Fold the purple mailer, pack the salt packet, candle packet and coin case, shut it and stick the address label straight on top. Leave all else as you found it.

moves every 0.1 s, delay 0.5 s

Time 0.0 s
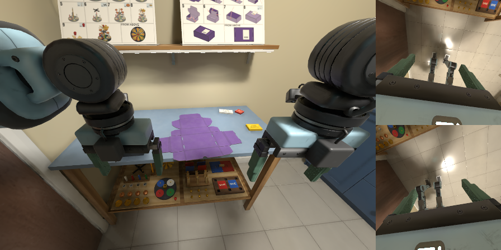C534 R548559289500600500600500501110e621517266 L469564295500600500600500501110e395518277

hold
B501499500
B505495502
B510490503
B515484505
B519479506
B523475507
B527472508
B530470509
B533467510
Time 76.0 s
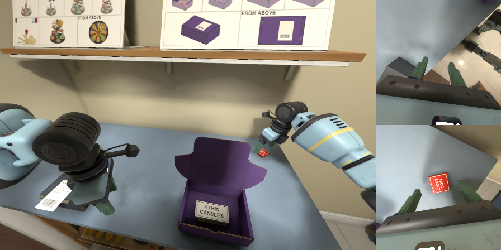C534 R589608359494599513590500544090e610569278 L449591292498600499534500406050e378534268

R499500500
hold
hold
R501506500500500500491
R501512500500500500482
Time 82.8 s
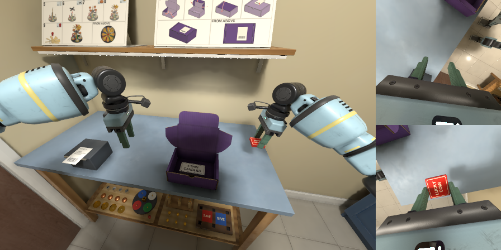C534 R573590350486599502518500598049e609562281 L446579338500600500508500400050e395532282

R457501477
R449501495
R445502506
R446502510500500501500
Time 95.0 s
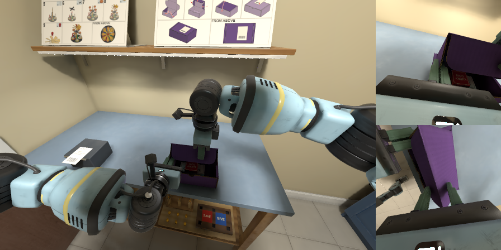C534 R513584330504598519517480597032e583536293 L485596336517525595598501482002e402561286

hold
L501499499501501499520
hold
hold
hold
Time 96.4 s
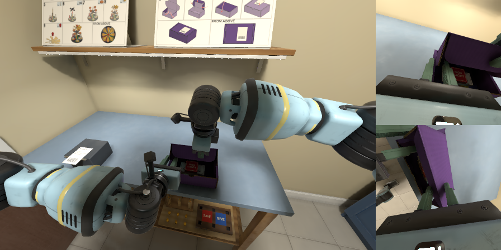C534 R513584331505596527517473595030e584535293 L484596331517540590598499482022e399555285

R499513494517500498500 L468496541505518522500
R499514494516500498500 L465496536507517522500
R499514495516500497500 L460496526509516521500
R499512495507500499510 L456497510512514519500e475495475
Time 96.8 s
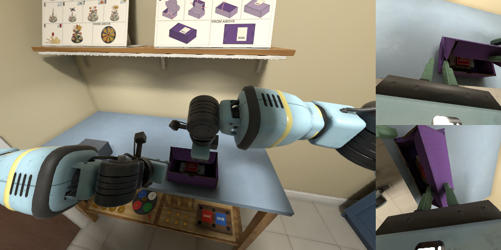C534 R513587329508590542516457589030e584535293 L473592328517570570596505471022e387547278

R499508494489500502500 L453497494514512516500
R499503493477501505524 L453497484515510514503
R499501492474501506500 L453499480514508513500
R499501491475500505514e509501498 L453499479514508513500
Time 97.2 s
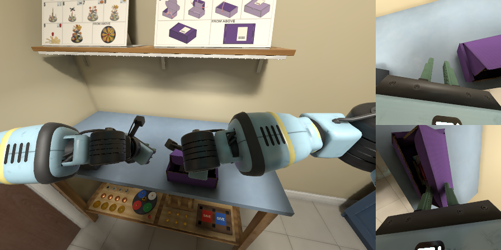C534 R512592326512577563514436575030e581537294 L459590343513569571578537450025e381543272

R498501489476500505500 L454498480515508512500
R498502491480500504500 L454498479515508512500
R499509494487500503500 L454499479514508513500
R500513496491500502500 L454498480514508513503
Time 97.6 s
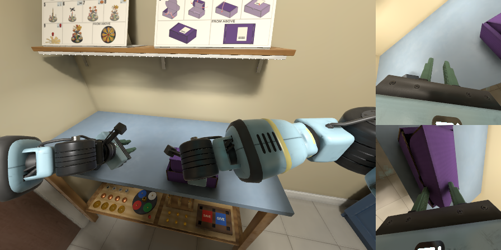C534 R512595324509587549516450585055e584539293 L439589340511556582558563448028e366545254

R500513497493500501500 L455498479514509512500e495504438
R500512498494500501500 L456498479514508512500e500506442
R500510499496500501500e501506500 L460497481513507511500e503512450
R500507500498500500500 L464497483511507510500e507520454
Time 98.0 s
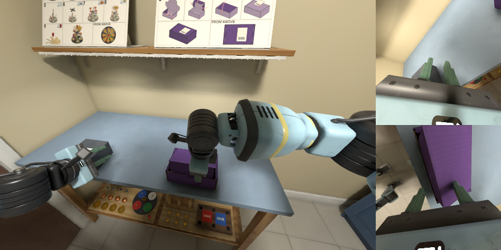C534 R511596320504598520518480596068e585542293 L419588331513540591538583459028e356549227

R501506500499500500500 L470499485509506509500e509527460
R501506500499500500500 L475500488508505508500
R501506500498500500500 L477500489507504507500
L479499490506503506500
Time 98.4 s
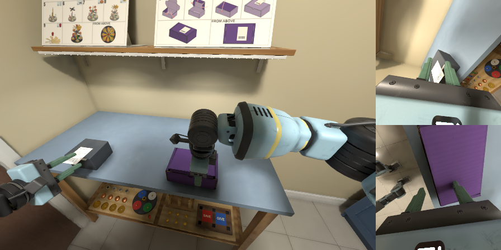C534 R511600318501600510518490598068e585544293 L400587322518523596517595474031e355552202

R501489505498500500500 L487499494504503504500
R502471512497500500460 Le506512497
R503465524497501501460
R504472533497500500460
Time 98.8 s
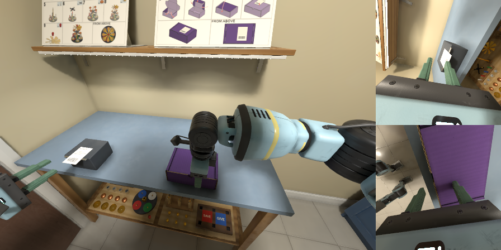C534 R511602318501600508518492598068e585545293 L387586315524512596503599486031e362569187

R505480539497500500460
R504483540497500500465 L500500500
R503490526
R501497509
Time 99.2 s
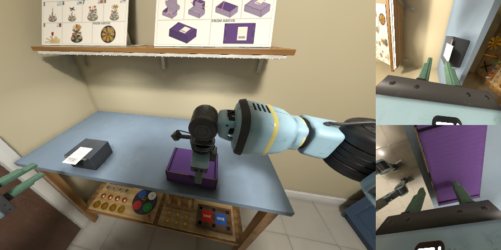C534 R511596321501600505518495598064e584543293 L383586313527509596499600491031e366578184

hold
hold
R500500501
hold
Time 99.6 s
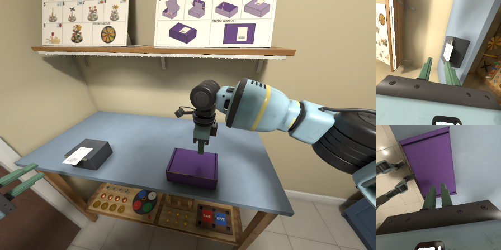C534 R513585338500600499518501598000e576539295 L383586313527509596499600491031e366578184

L502504504500497500500
L506513511501491501500
L509520517501486501500
L508520520500486501500e474447548
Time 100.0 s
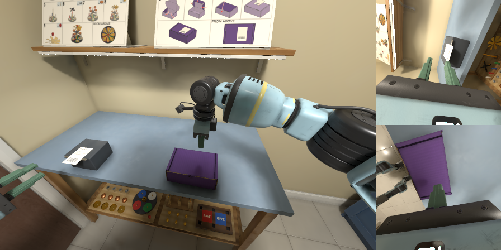C534 R513585339500600500518500598000e576539295 L383586313527509596499600491031e366578184

L507516522500490501500e479448560
L508513525501493501500
L504509524500495500500
L502506522500498500469
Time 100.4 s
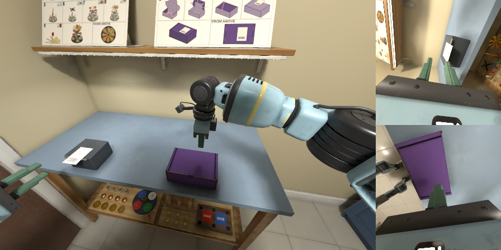C534 R513585339500600500518500598000e576539295 L384590316518508598499600492031e361570190

L501502514
L501500506
hold
hold
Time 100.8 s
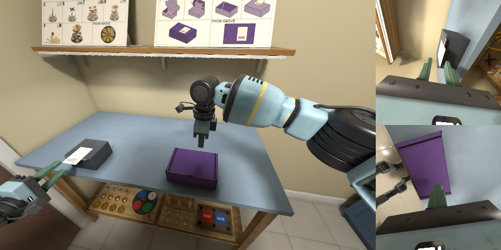C534 R513585339500600500518500598000e576539295 L387596325505508600499600492031e355555209

hold
L511490489499500500500
L524480480
L538481484499500500500
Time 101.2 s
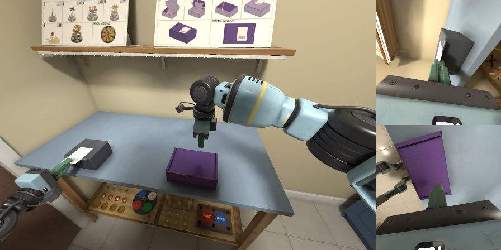C534 R513585339500600500518500598000e576539295 L388598331503509600499600491000e355550220

L548489496498500501500
L553494504497500501500
L553496504
Re500500499 L553495503498501500500e511515541
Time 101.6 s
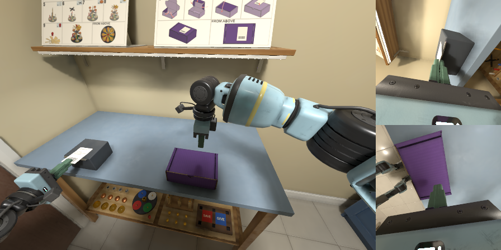C534 R513585339500600500518500598000e576539294 L391595328503510599499600490000e355552214

L553494503498501500500e514523539
L558493503497500500500e521516551
L560493503497500500500e528506559
L554495503498500500500e533502556
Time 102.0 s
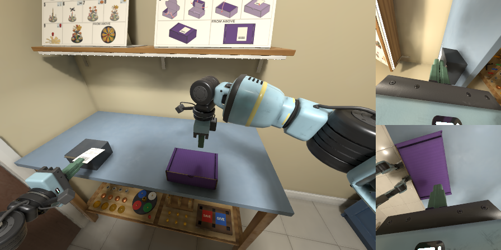C534 R513585339500600500518500598000e576539295 L411590326503513599498599487000e357546233

L552496501498501500500e539502552
L552498500498501500500e543505548
L552501499498500500500e547507545
L552503498498500500500e550509540
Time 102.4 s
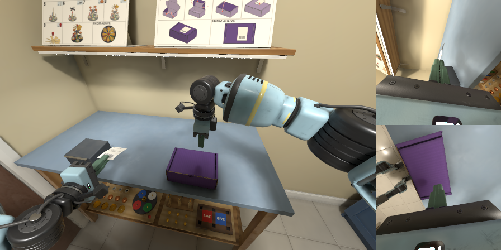C534 R513585339500600500518500598000e576538295 L434588328503516599497599484000e366552253

L553503497498500500500e551510535
L553503497497500500500e553510530
L553502497e554509525
L552502497498501501500e553508519
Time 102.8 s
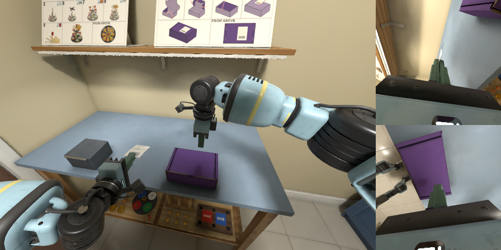C534 R513585339500600500518500598000e576538295 L457587328504520598497598480000e384554275

L552503497497501501500e551507515
L552503497e553508511
L549503497498500500500e549507507
L530502498e529505502
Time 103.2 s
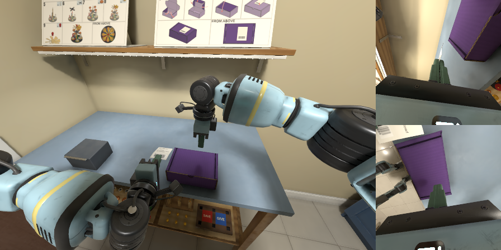C534 R513585339500600500518500598000e576538295 L477588327504523597496597477000e402557286

L510500499
hold
hold
hold
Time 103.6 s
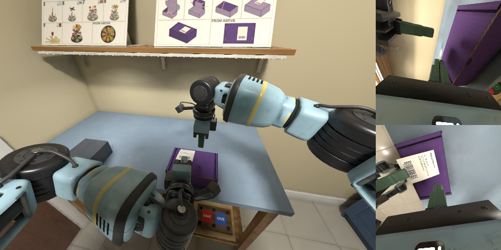C534 R513585339500600500518500598000e576538295 L502589326504526596495596474000e430561293

hold
L500500501
hold
hold
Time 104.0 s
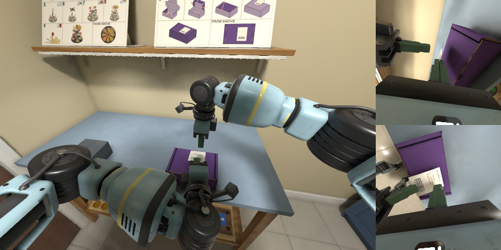C534 R513585339500600500518500598000e576539295 L507590326504527596495596473000e433562294

hold
R498511500501500500500 L500507500
R497523501502500500500 L500514500
R496529501502500500500 L500518500
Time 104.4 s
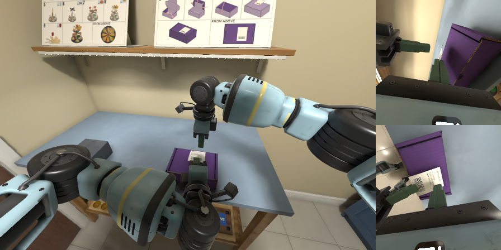C534 R513585339500600500518500598000e576539295 L507590326504527596495596473000e433562294

R496527502502501500500 L500516500
R497520501 L500510500
R499513500e500503500
R500509500
R501508500 L500500500500500500510
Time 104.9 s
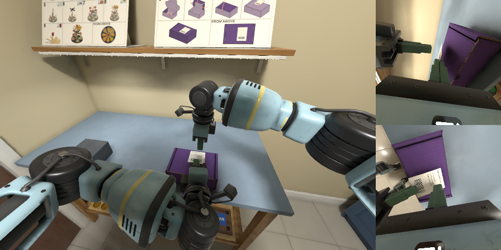C534 R512591339500600502518498598000e576543295 L507594326504527596495596473000e433565293

R500506500 L500498500500500500508
L500497500500500500513
L500496500
L499496498
